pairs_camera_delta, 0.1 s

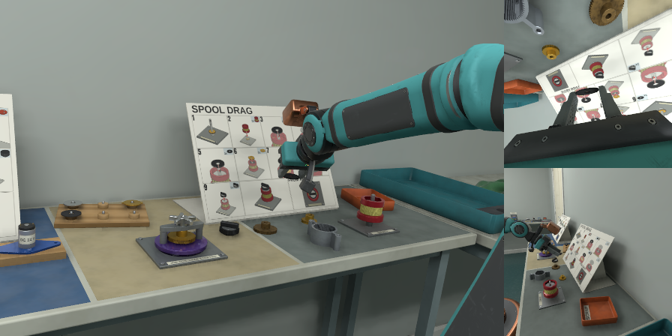R 94 11 1093, -25 38 89, -97 -5 -25, 40. Camera 376, 10 -97 -22

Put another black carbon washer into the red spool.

position x=+91 y=+1 z=+20 rotation rx=-0.9 ry=+7.4 rz=+1.2 grip=-39
